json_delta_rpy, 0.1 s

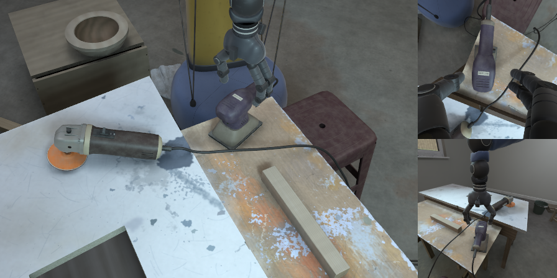R 656 -154 183, 0 1 -100, 80 60 1, 96, tips 0 -60 177, 15 58 178, -15 58 178. Camera 1474 -425 997, -62 14 -77, 22 98 0

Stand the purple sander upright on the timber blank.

{"arm": {"position": {"x": -1.3, "y": -0.4, "z": -5.3}}}
